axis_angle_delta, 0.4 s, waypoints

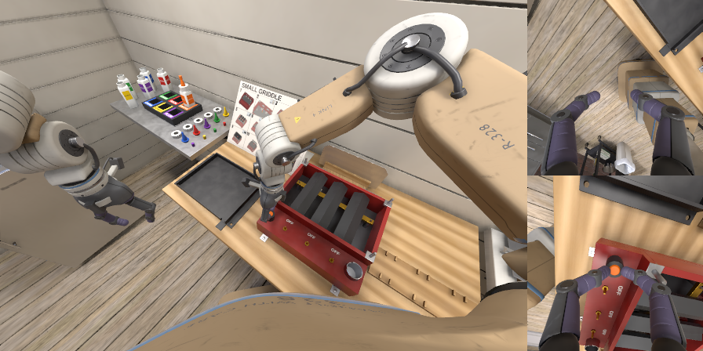R 358 -74 940, 0 -1 -100, 84 -54 1, 14, tips 0 -15 144, 0 16 145. L 331 270 1051, 0 0 -100, -1 -100 0, 45, tips 0 31 146, 0 -30 147. Base. Camera 94 -10 1455, 63 -10 -77, -15 -99 0

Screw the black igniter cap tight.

right position: -0.2 0.0 -0.2; rotation: 0.00 0.00 -1.00 50.2; gripper: 0.0; thumb: 0.0 1.2 -0.5; index: 0.0 -2.2 -0.9
left position: 0.0 -0.1 0.0; rotation: -0.39 -0.28 0.88 0.5; gripper: 4.5; thumb: 0.0 0.0 0.0; index: 0.0 0.0 0.0
base: 0.0 0.0 -0.1
